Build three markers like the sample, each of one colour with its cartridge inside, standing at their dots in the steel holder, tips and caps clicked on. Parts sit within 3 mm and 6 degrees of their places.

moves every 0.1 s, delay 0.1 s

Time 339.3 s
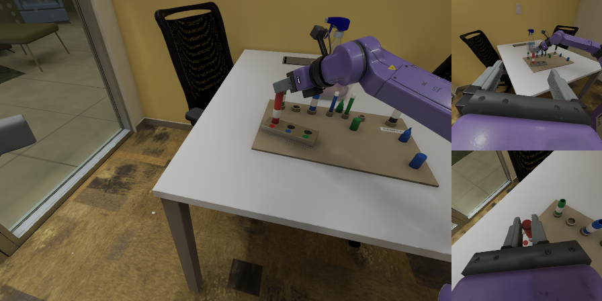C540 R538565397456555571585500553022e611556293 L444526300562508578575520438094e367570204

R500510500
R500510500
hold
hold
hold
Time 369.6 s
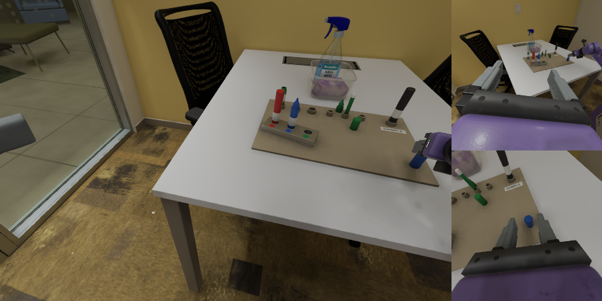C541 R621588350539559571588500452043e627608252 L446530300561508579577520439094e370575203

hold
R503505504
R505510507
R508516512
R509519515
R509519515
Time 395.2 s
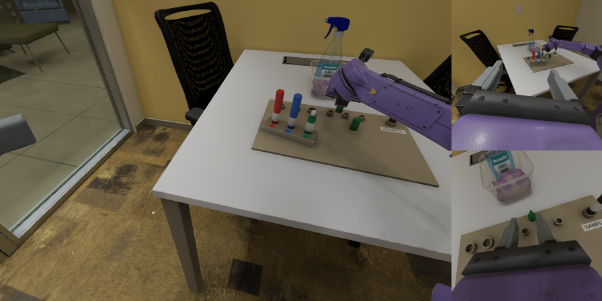C540 R597582414541555573587500451037e608558297 L444526300562508578576520438094e367570204

R510507510
R505503505
R502502502
hold
hold
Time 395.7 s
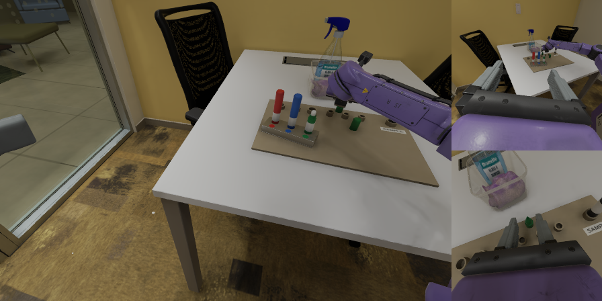C540 R599583417544555571585500447037e606558300 L444526300562508578576520438094e367570204

hold
R502504504
R505510508
R508516512
R510520515
R509519514
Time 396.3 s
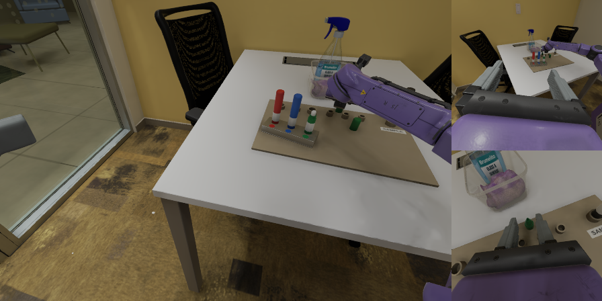C540 R601587420544555571585500447037e604559302 L444526300562508578575520438094e367570204

R507516512
R504510508
hold
hold
hold
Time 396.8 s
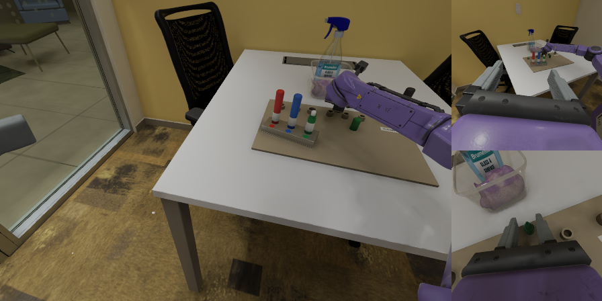C540 R603592423544555571585500447037e603560304 L444526300562508578575520438094e367570203

hold
R500500500501500500463
hold
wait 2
R500495500
R500487499
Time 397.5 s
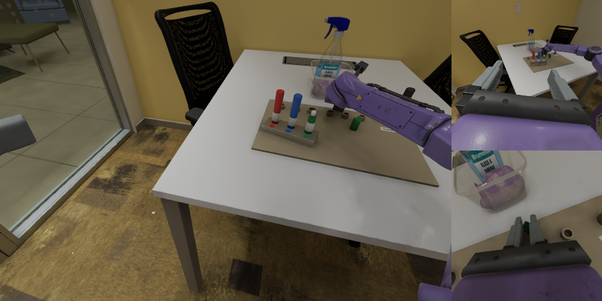C540 R603592423544554571585501447017e603560303 L444526300562508578575520438094e367570204

R496477496500498500500
R491470491500495500500
R483469484499490499500
R476472477499486500500
R468476471499482500500
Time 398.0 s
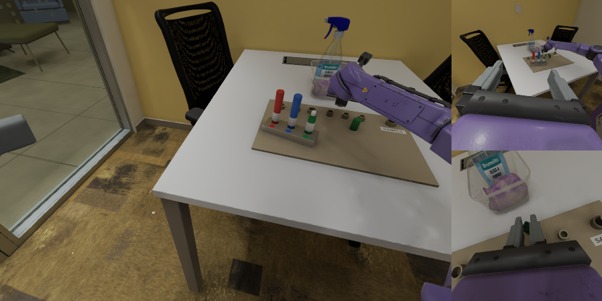C540 R600583420540554574588500452017e606558299 L444526300562508578575520438094e367570203

R462478465500479500500
R457479460500476500500
R454478457500474500500
R453477456500473500500
R453477455499473500500
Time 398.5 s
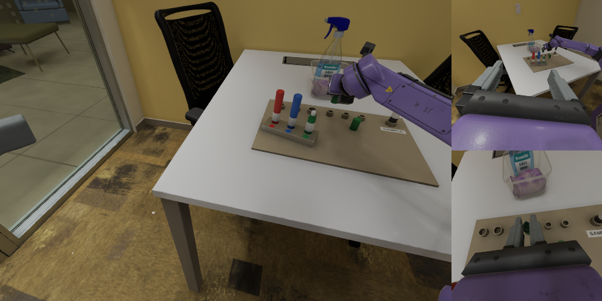C540 R584574406517554582598500480017e616562288 L444526300562508578575520438094e367570204

R453478455499473500500
R454478455499474500500
R458480459500476500500
R463483464500479500500
R472491473500484500500
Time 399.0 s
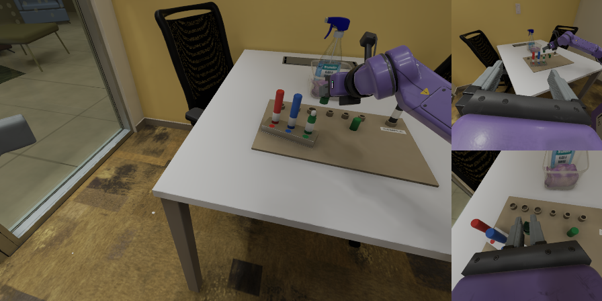C540 R567565389488554583599499514017e621567282 L444526300562508578575520438094e367570204

R481502482499489500500
R489508489499493500500
hold
hold
hold
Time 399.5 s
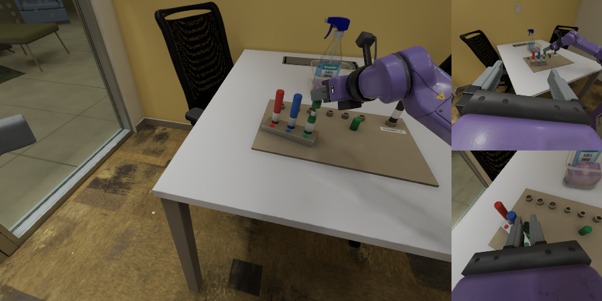C540 R560565383478555581596499527017e622569280 L444526300562508578575520438094e367570204

hold
R500505500
R500509500
R500516500
R500520500
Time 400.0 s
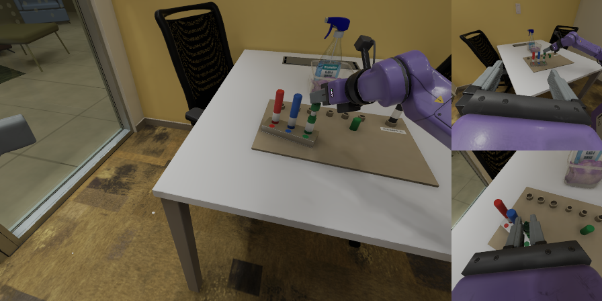C540 R560568383477555580596500527017e622571280 L444526300562508578575520438094e367570204

R500522500
R500520500
R500518500
R500518500
R500519501
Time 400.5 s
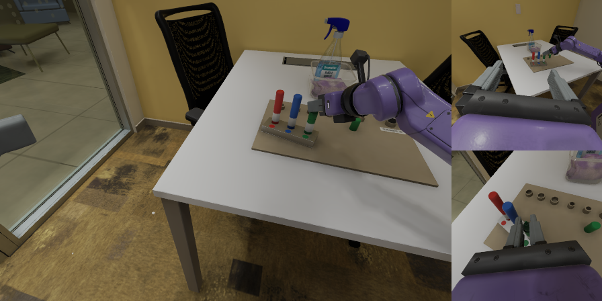C540 R560573383477553582596499527017e624574278 L444526299562507578575521438094e367570204

hold
hold
R500512502
R501507503
R501501503
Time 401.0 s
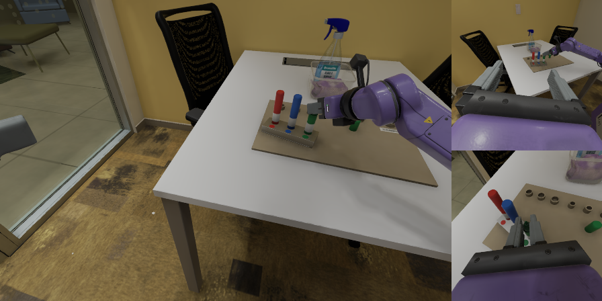C540 R560574383477552582596499527017e624575278 L444526300562507578576521438094e367570204

R500495502
R500490501498500500500
R500489500
hold
hold
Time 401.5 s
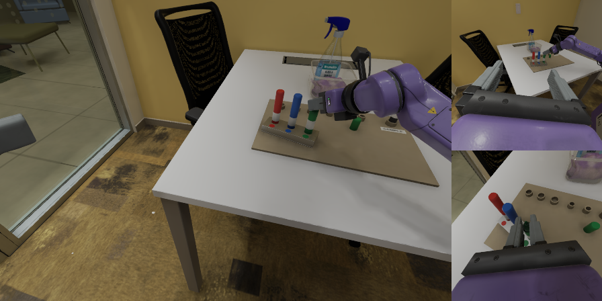C540 R560571383477555581596500527017e623572279 L444525299562508578575520438094e367570204

hold
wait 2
R500503500
R500506500
R500509500
R500509500
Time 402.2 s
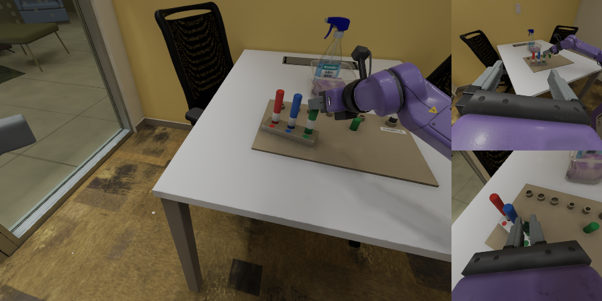C540 R560572383477555581596500527017e623573279 L444526300562508578575520438094e367570204

R500507500
hold
hold
hold
hold
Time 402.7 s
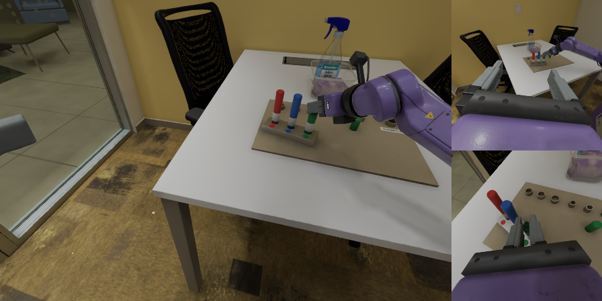C540 R560574383477554581596500527017e623574278 L444526300562508578575520438094e367570204

R500502500499500500526
hold
hold
hold
R502497496
R505494490500501500500
